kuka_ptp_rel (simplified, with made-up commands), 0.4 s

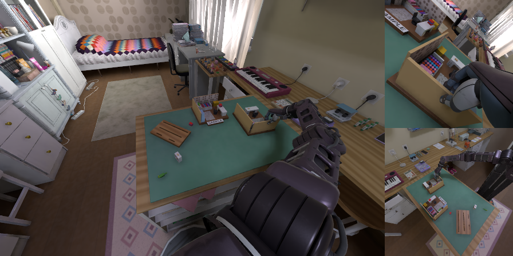R joints 161 108 -147 34 102 -56 -51, 266 -724 96, 6 2 -100, 93 -37 5, 0, tips 13 33 104, 20 45 105, 6 44 104, -9 36 47, -18 35 43. Torso joints 665. Base. Head -38 46. Camera 110 -51 602, 55 -43 -72, -62 -79 0

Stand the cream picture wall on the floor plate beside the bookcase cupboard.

PTP_REL {A1 -3.99, A2 0.18, A3 3.19, A4 2.81, A5 -0.41, A6 0.27, A7 2.00}
SET_thumb({thumb_x -5.0, thumb_y -25.9, thumb_z 19.0})
SET_index({index_x 3.7, index_y 13.0, index_z 7.2})
SET_middle({middle_x 1.1, middle_y 13.1, middle_z 9.6})
